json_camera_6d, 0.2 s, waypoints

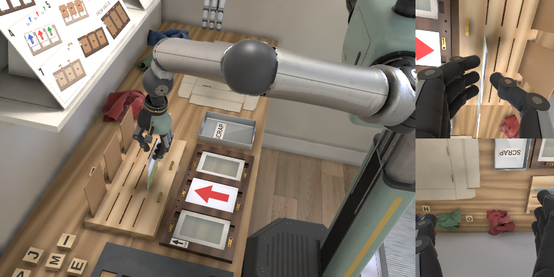R 24 -409 1255, -7 73 68, -15 67 -73, 126, tips 0 -75 145, 23 74 147, 0 74 147, -23 74 147. L -158 28 1081, -16 72 68, -97 -23 2, 13, tips 0 16 145, 23 -15 146, 0 -15 146, -23 -14 147. Base. Camera 963, 8 -73 -68
{"right": {"position": [0.024, -0.409, 1.255], "rotation": [0.985, 0.159, -0.061, -0.153, 0.668, -0.729], "gripper": 0.126, "thumb": [0.000, -0.075, 0.145], "index": [0.023, 0.074, 0.147], "middle": [0.000, 0.074, 0.147], "ring": [-0.023, 0.074, 0.147]}, "left": {"position": [-0.158, 0.028, 1.081], "rotation": [-0.169, 0.660, -0.732, -0.973, -0.231, 0.016], "gripper": 0.013, "thumb": [0.000, 0.016, 0.145], "index": [0.023, -0.015, 0.146], "middle": [0.000, -0.015, 0.146], "ring": [-0.023, -0.014, 0.147]}, "base": [0.000, 0.000, 0.000]}

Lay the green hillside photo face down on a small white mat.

{"right": {"position": [0.024, -0.410, 1.255], "rotation": [0.985, 0.160, -0.061, -0.153, 0.668, -0.728], "gripper": 0.126, "thumb": [0.000, -0.075, 0.145], "index": [0.023, 0.074, 0.147], "middle": [0.000, 0.074, 0.147], "ring": [-0.023, 0.074, 0.147]}, "left": {"position": [-0.169, 0.030, 1.086], "rotation": [-0.174, 0.660, -0.731, -0.972, -0.236, 0.018], "gripper": 0.013, "thumb": [0.000, 0.016, 0.145], "index": [0.023, -0.015, 0.146], "middle": [0.000, -0.015, 0.147], "ring": [-0.023, -0.015, 0.147]}, "base": [0.000, 0.001, 0.001]}
